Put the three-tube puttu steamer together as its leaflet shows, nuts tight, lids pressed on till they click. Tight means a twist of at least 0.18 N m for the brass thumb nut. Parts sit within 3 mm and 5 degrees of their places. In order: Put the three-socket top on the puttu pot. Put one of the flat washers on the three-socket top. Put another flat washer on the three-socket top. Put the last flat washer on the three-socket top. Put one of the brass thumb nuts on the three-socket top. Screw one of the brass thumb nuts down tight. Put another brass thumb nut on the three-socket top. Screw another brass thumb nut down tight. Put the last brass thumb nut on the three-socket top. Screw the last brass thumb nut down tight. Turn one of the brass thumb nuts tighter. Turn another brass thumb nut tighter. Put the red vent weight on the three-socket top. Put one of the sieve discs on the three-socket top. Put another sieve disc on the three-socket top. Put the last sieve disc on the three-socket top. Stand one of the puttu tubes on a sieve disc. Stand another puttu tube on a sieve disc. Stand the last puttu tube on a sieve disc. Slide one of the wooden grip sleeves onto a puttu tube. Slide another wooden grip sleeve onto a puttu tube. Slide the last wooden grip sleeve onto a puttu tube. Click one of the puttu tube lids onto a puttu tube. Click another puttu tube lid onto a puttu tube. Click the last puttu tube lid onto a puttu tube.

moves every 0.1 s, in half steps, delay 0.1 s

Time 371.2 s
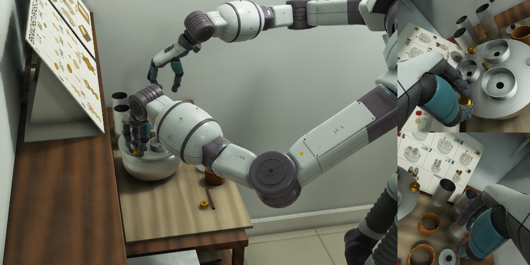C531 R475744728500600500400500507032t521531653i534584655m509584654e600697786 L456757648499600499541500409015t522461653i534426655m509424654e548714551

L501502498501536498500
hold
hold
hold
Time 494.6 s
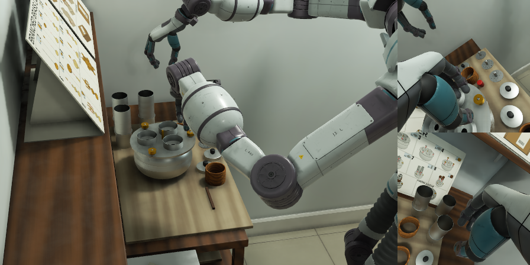C531 R473726743500600500400500507032t521531653i534584655m509584654e602688790 L492745671500600500528500404032t521468653i534416654m509416654e553723554

L476490476499442502500
L474494475499442502500
L474496475499442502500
L474498475499442502500
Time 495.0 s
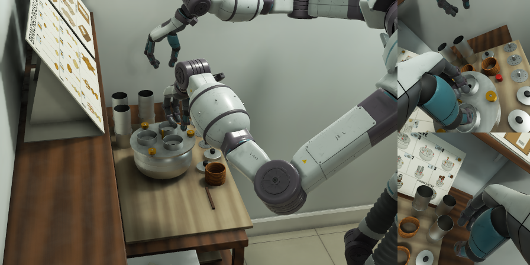C531 R473726743500600500400500507032t521531653i534584655m509584654e602688790 L487744666501600500564499423032t521468653i534416654m509416654e555724551

L473500477499442502500
L475504478499442502500
L475504478499442502500
L476504476497442501500
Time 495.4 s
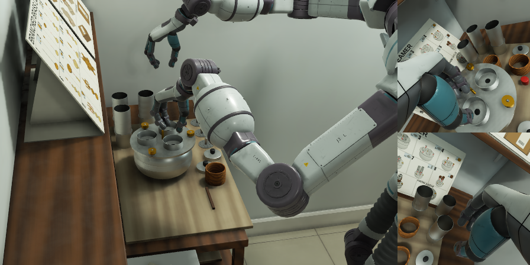C531 R473726743500600500400500507032t521531653i534584655m509584654e602688790 L481744662501600501589500454032t522468653i534416654m509416654e556728553

L474506475497442501500
L474508475497442501500e497506531
L475508478497442501500
L473506477497442501500
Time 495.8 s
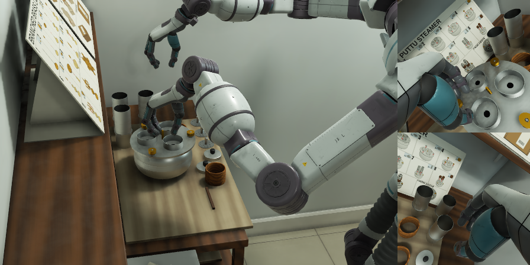C531 R473726743500600500400500507032t521531653i534584655m509584654e602688790 L476745656500600501600500493032t522468653i534416654m509416654e556730559

L477510478498442499500
L476512476498442499500
L477512478497442501500
L477516478496444500500e489498548
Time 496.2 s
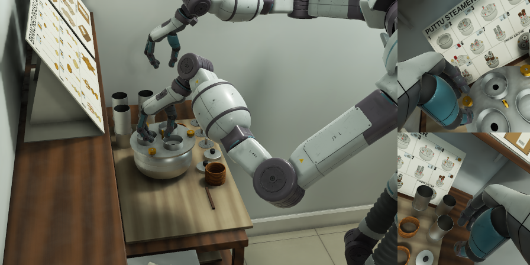C531 R473726743500600500400500507032t521531653i534584655m509584654e602688790 L471747652501600502594499533032t522468653i534416654m509416654e556732568

L480518482496456500500
L484520486497476501500
L493520492
L499512497498500499500
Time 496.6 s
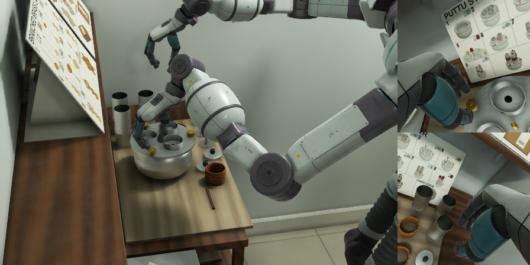C531 R473726743500600500400500507032t521531653i534584655m509584654e602688790 L468751649500600501585500552032t522468653i534416654m509416654e555732573

hold
hold
L500502500
hold
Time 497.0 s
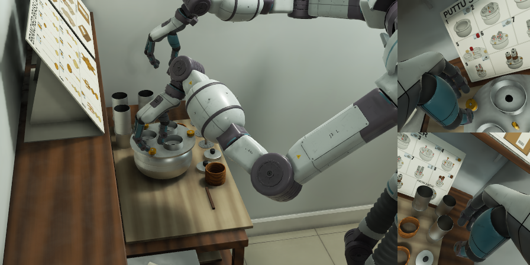C531 R473726743500600500400500507032t521531653i534584655m509584654e602688790 L468751649500600500586500552032t522468653i534416654m509416654e555732573

hold
hold
L500502500
hold
hold
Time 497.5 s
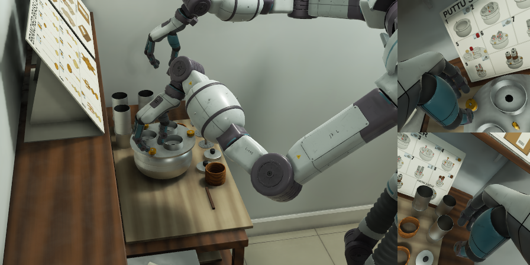C531 R473726743500600500400500507032t521531653i534584655m509584654e602688790 L468752649501600500586500552032t522468653i534416654m509416654e555732573

hold
L499506502t500499500i500501500m500501500
L498514504t500498500
L500522504t501489498i499505499m500505499
L500524504499500502500t500498500i500502500m500502500
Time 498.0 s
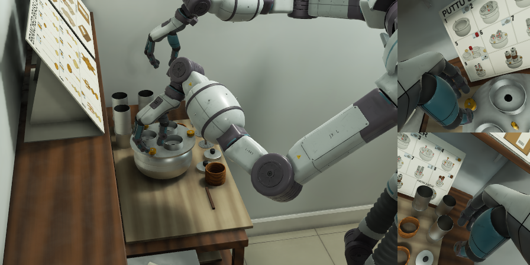C531 R473726743500600500400500507032t521531653i534584655m509584654e602688790 L468753649501600500586499552029t522467653i534417654m509417654e556733573

L499520502t500493499i500503500m500504499
L500516500t499504501i500499501m500499501
hold
Lt500505501i500499500
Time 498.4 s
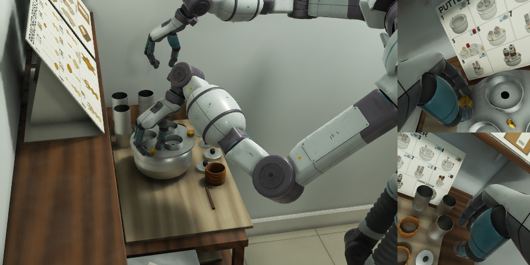C531 R473726743500600500400500507032t521531653i534584655m509584654e602688790 L468757650500600500586500552023t522463653i533419655m509419654e557734573

Lt500502500
hold
L500502500
hold
hold
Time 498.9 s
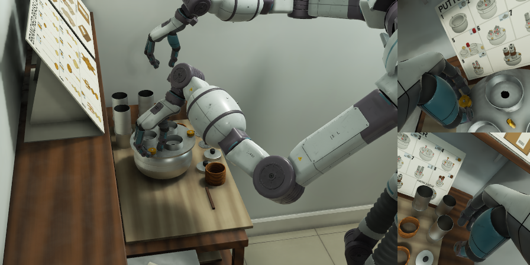C531 R473726743500600500400500507032t521531653i534584655m509584654e602688790 L468757649500600500586500552027t521466653i533418654m509418655e557734573

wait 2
Lt500497500i500503500m500504500
Lt500493500i500506500m500506500
L500500500503502499500t500491500i500504500
Lt500496500m500506500
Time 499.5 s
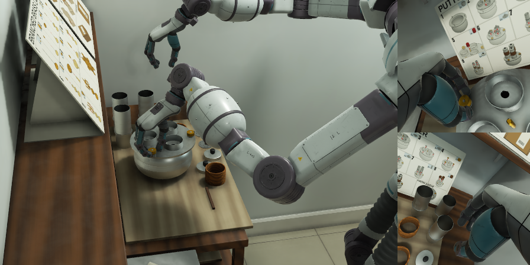C531 R473726743500600500400500507032t521531653i534584655m509584654e602688790 L468757650500600500586500551018t521461653i534422655m509423655e557734573

L500502500500502500500t501495498i500504499m500504498
L500502500500508500500t502481493i499510496m499509495
L500502500500536500500t503474490i498514495m499512493e502494457
L500500500500568500500t503476491i498512496m499511495
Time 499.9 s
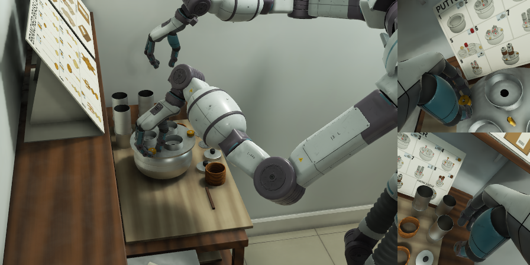C531 R473726743500600500400500507032t521531653i534584655m509584654e602688790 L468758650500600500590499543014t521459652i534424654m508425654e557734570

L499498497500586500500t503474490i497513496m500513495
L501498498503590499500t502471489i497516495m500514494e509478407
L501498498503592499500t500468486i497518493m500514493
L500498500504586500500t498469487i497519493
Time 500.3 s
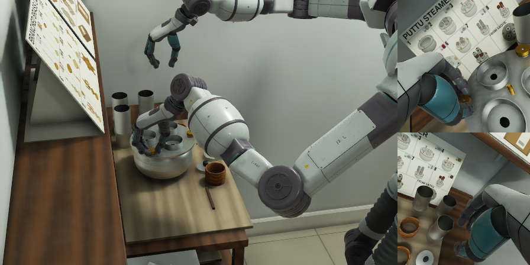C531 R473726742500600500400500507032t521531653i534584655m509584654e602688790 L468758649500600499599499483012t527457652i534423654m508427653e558730553

L500498500504556500500
L500496500504524500500t496470487
hold
L501498503
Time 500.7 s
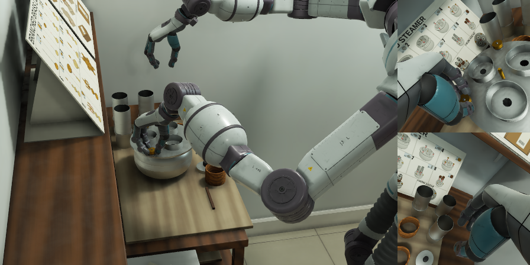C531 R473726743500600500400500507032t521531653i534584655m509584654e602688790 L467758649500600500592500460011t527457652i534423654m508427653e559728547

hold
L501498503500512500500t494470487m499512494
L502498501500534500500
L500498500500538500500
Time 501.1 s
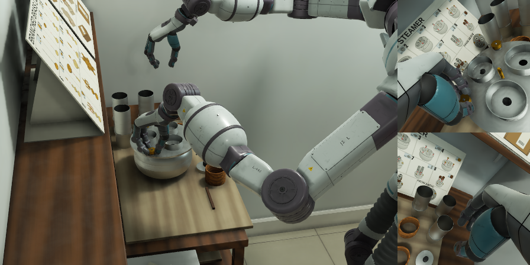C531 R473726743500600500400500507032t521531653i534584655m509584654e602688790 L468758649500600500587500451011t527457652i534423654m507427653e559727546

L498498499500524500500
Lt493470487
hold
hold
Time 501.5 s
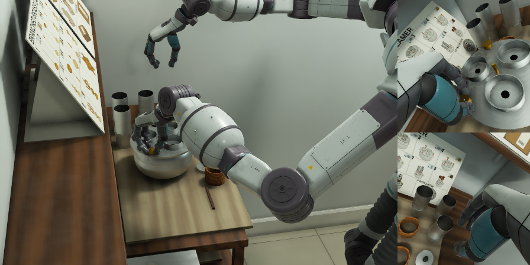C531 R473726743500600500400500507032t521531653i534584655m509584654e602688790 L467758649500600500582500443011t527456652i534423654m507428653e558725545

Lt492470487
hold
L503496499
Lt491471487
hold
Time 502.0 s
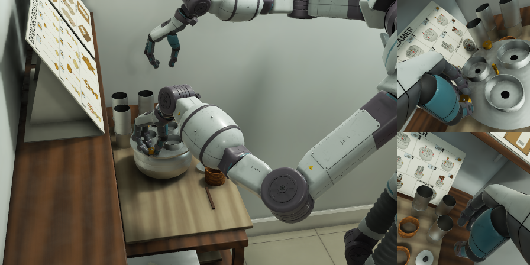C531 R472726743500600500400500507032t521531653i534584655m509584654e602688790 L467758649500600500582500443011t526456652i534423654m507428653e558725545

hold
L501496498500522500500
L499496497500540500500
L499496497500534500500
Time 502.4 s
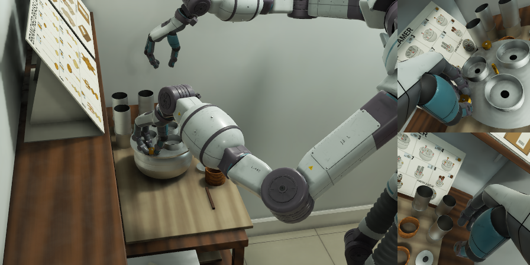C531 R473726743500600500400500507032t521531653i534584655m509584654e602688790 L467758649500600500577500436011t524456652i534422654m507427653e558724544

Lt492471487m501513494
L500496500500506500500
hold
hold
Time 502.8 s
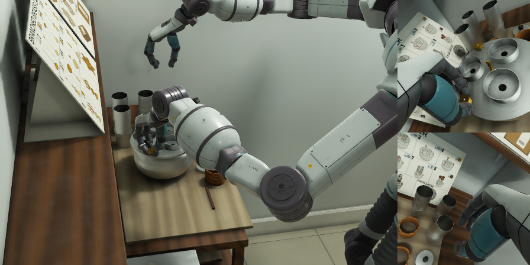C531 R472726743500600500400500507032t521531653i534584655m509584654e602688790 L467758649500600500570500429012t524456652i534422655m508427653e557723544

hold
L503498499501522498500t491471487i497520492m500512494
L500496500501540498500
L498496499500536500500
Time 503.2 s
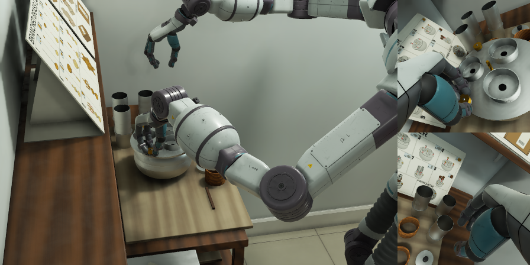C531 R473726743500600500400500507032t521531653i534584655m509584654e602688790 L467758649500600500564500423012t522456652i535422654m508426654e556722544

hold
hold
L503496499t496472488m500515494
hold
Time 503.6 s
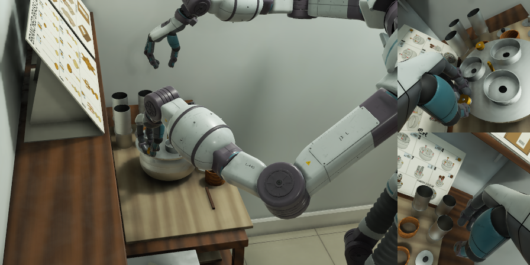C531 R472726743500600500400500507032t521531653i534584655m509584654e602688790 L467758649500600500555500417011t517456651i535424654m508424654e555721544

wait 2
Lt499486495i498509497m500508497
Lt500499500i500499500m500500501
Lt500501500m500499500
hold
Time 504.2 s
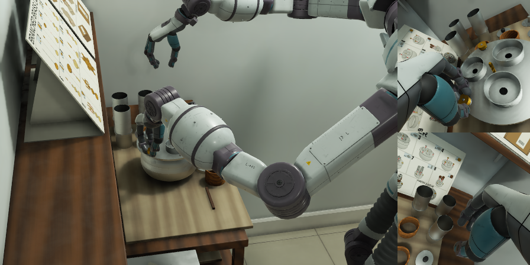C531 R473726743500600500400500507032t521531653i534584655m509584654e602688790 L467757649500600500555500416014t518458652i535422654m507424655e555721544

Lt500500499i500500499m500499499
Lt500500499
Lt500505500i500496500m500495500
Lt502510501i499492501m501493500
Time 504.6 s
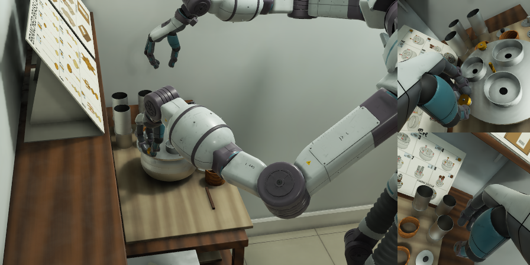C531 R473726743500600500400500507032t521531653i534584655m509584654e602688790 L467757649500600500555500416019t518460651i536420654m507421655e555721544

Lt503509502i498493501m502493500
Li499497501m501497500
L500490500t502501501i499501500m501500500
L499472502t501500500m500501500e491484496
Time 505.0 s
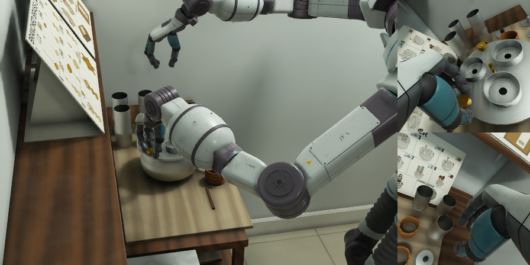C531 R473726743500600500400500507032t521531653i534584655m509584654e602688790 L467757649500600500555500416034t520469653i534414655m509415655e555721544

L500452513500494500500
L503444528500482500500i500501500
L504450548500468500500
L507462562500454500500
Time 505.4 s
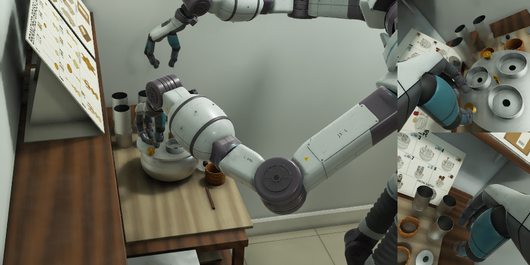C531 R473726742500600500400500507032t521531653i534584655m509584654e602688790 L467747653500600500564500423032t521468653i534416655m509415655e552718546

L507480571500446500500
L507492576500442500500
L507498576499440502500
L509502577499440502500
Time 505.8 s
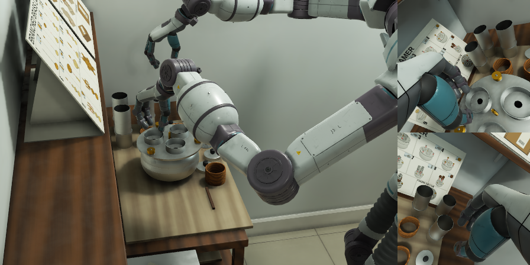C531 R473726743500600500400500507032t521531653i534584655m509584654e602688790 L469744668501600501588500453032t521468653i534416655m509415655e549721560

L509508577497442501500e488512598
L509512577497442501500e489508605
L506516573497442501500e494506609
L506522569497446501500e501506608
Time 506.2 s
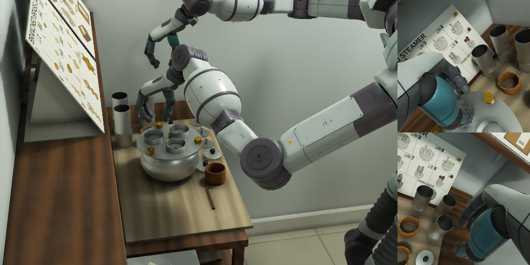C531 R473726743500600500400500507032t521531653i534584655m509584654e601688790 L470746683501600501600499492032t521468653i534416655m509415655e548723581

L505524555497458501500
L504524535
L502522514
L502512501499500502500
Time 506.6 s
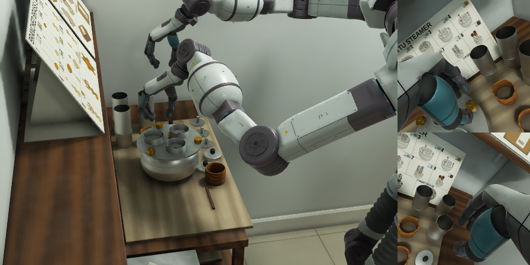C531 R473726743500600500400500507032t521531653i534584655m509584654e602688790 L471751691501600500599499511032t521468653i534416655m509415655e549724593

hold
L500500500
hold
hold
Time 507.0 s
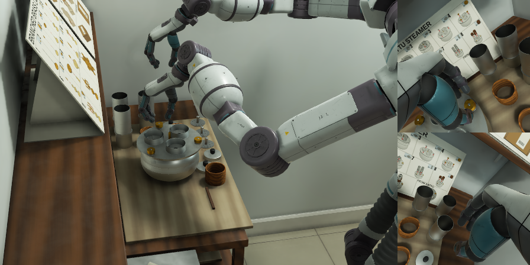C531 R473726743500600500400500507032t521531653i534584655m509584654e602688790 L471751691500600500599500511032t521468653i534416655m509415655e549724593

hold
hold
L498500499
hold
L499502502
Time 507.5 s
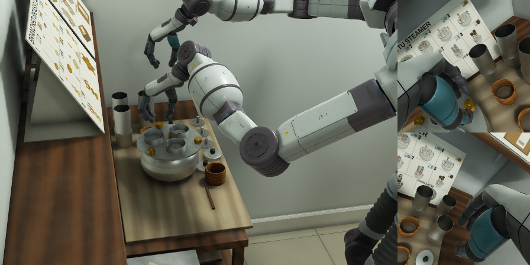C531 R473726742500600500400500507032t521531653i534584655m509584654e602688790 L471751691500600500599500511032t521468653i534416655m509415655e549724593

hold
hold
L501506498t500499500i500502500m500502500
L499516497t501498500i500501500m500501500
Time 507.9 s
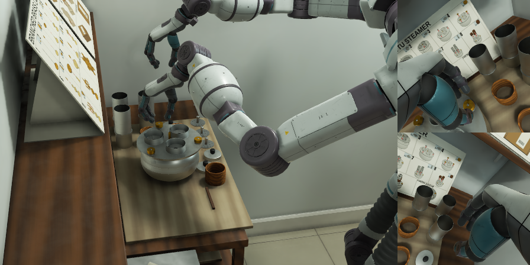C531 R473726743500600500400500507032t521531653i534584655m509584654e602688790 L471752691500600500599500511032t521468653i534416655m509416655e549725593

L500524496t501489498i499505499m500505498
L501526498t500498500i500501500m500502500
L501522498t500494499i500503499m500504499
L500516500t500504501i500499501m500499501
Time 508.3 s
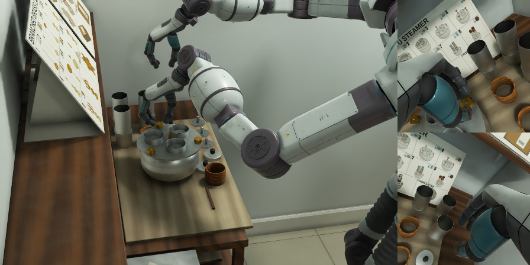C531 R473726743500600500400500507032t521531653i534584655m509584654e602688790 L471756690500600500599500511023t522462652i533419654m509419654e551727592

L500508500
Lt500504501
hold
hold
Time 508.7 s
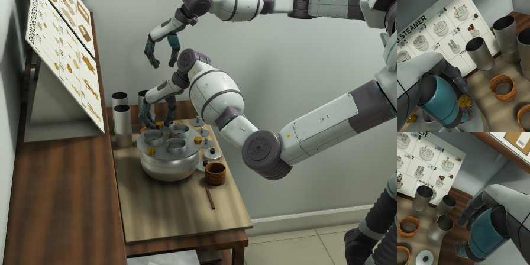C531 R473726743500600500400500507032t521531653i534584655m509584654e602688790 L471758690500600500599500511027t521466653i533418655m509419654e551727592

Lt500496500i500505500m500503500
L498500499497502501500t500494500i500506500m500505500
Li500507500m500505500
L498500499500502500500t500495500i500503499m500505500
L500500500t500494498i500505498m500503499
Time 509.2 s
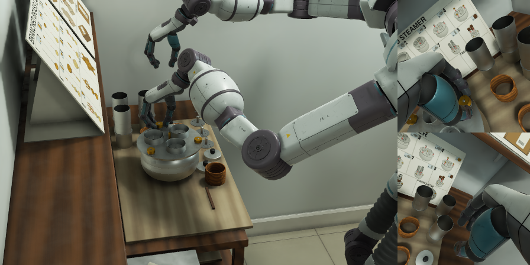C531 R473726743500600500400500507032t521531653i534584655m509584654e602688790 L471758690500600499600500510018t522462654i534424655m509423655e551727592

L500500500500508500500t502480493i499511496m499508496
L500500500500536500500t503471489i498515495m499512494e492492459
L501498498500568500500t502477492i498512496m500509495
L497498497500586500500t503474490i497513495m500511495
